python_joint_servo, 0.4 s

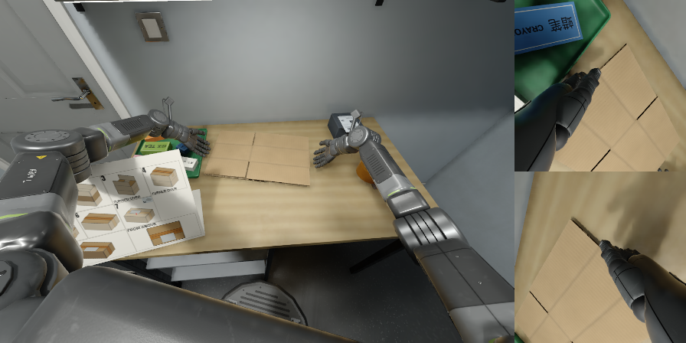R joints 54 12 -41 48 68 -60 91, 647 -41 99, 11 95 -30, 41 -32 -85, 28, tips 55 104 74, 26 141 101, 4 153 102, -17 145 98, -40 123 85. L joints 70 51 -96 52 142 -44 64, 603 333 102, 29 -93 -24, -34 -33 88, 29, tips 55 -104 74, 27 -144 97, 5 -153 102, -17 -144 98, -40 -123 85. Torso joints 378. Base. Head 14 52. Camera 66 20 644, 60 15 -79, 24 -97 0
right.servo_j([0.934, 0.218, -0.716, 0.832, 1.187, -1.043, 1.594])
right.gripper.move(0.028)
right.move_thumb(0.055, 0.104, 0.074)
right.move_index(0.026, 0.141, 0.101)
right.move_middle(0.004, 0.153, 0.102)
right.move_ring(-0.017, 0.145, 0.098)
right.move_little(-0.040, 0.123, 0.085)
left.servo_j([1.225, 0.883, -1.679, 0.914, 2.481, -0.770, 1.123])
left.gripper.move(0.029)
left.move_thumb(0.055, -0.104, 0.074)
left.move_index(0.027, -0.144, 0.097)
left.move_middle(0.005, -0.153, 0.102)
left.move_ring(-0.017, -0.144, 0.098)
left.move_little(-0.040, -0.123, 0.085)
torso.move(0.378)
base.move(0.000, 0.000, 0.000)
head.move(0.239, 0.902)

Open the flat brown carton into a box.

right.servo_j([0.937, 0.216, -0.715, 0.830, 1.187, -1.046, 1.595])
right.move_index(0.027, 0.143, 0.097)
right.move_middle(0.004, 0.154, 0.102)
right.move_ring(-0.018, 0.145, 0.096)
left.servo_j([1.227, 0.882, -1.677, 0.913, 2.478, -0.775, 1.127])
left.gripper.move(0.030)
left.move_index(0.027, -0.143, 0.096)
left.move_middle(0.004, -0.154, 0.102)
left.move_ring(-0.018, -0.144, 0.098)
